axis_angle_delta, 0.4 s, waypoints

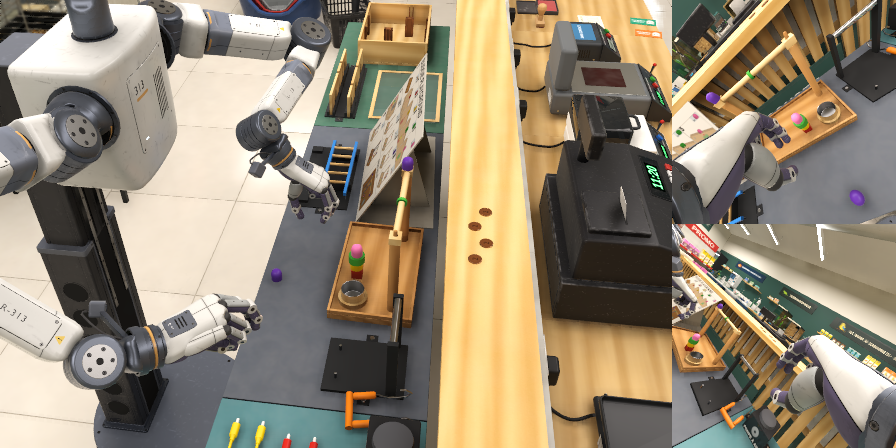R 398 -420 1112, 49 42 -77, 59 49 64, 30, tips 15 24 124, 24 69 125, 7 69 125, -10 41 66, -21 39 60. L 415 56 960, 0 -1 -100, -100 0 0, 35, tips 15 -22 124, 23 -72 125, 6 -72 125, -10 -40 66, -22 -40 59. Camera 659 -1074 1887, -13 76 -64, 99 15 -2

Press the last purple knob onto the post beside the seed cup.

right position: 0.0 0.0 0.0; gripper: 3.1; thumb: 0.0 0.0 0.0; index: 0.0 0.0 0.0; middle: 0.0 0.0 0.0; ring: 0.0 0.0 0.0; little: 0.0 0.0 0.0
left position: -8.2 -4.4 -10.2; rotation: 0.75 0.66 0.01 1.4; gripper: 3.5; thumb: 0.0 0.0 0.0; middle: 0.0 0.0 0.0; ring: 0.0 0.0 0.0; little: 0.0 0.0 0.0
